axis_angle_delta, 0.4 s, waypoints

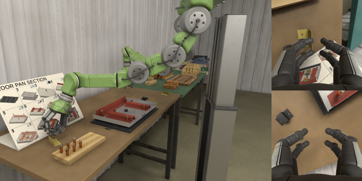R 464 -335 970, 0 0 -100, 78 62 0, 42, tips 19 -29 147, 18 29 146, -18 29 147, -18 -29 147. L 701 349 915, 33 38 -86, 57 65 50, 16, tips 19 16 146, 18 -16 146, -18 -16 146, -18 16 146. Base. Camera 212 1151 1352, 12 -96 -27, -99 -13 2

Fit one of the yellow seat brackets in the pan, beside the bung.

right position: 0.0 0.0 0.0; gripper: 4.1; index: 0.0 0.0 0.0; middle: 0.0 0.0 0.0; ring: 0.0 0.0 0.0
left position: -0.1 0.2 -3.8; rotation: -0.68 0.68 -0.28 0.1; gripper: 1.6; index: 0.0 0.1 0.0; middle: 0.0 0.1 0.0; ring: 0.0 -0.1 0.0
base: 0.0 0.0 0.0
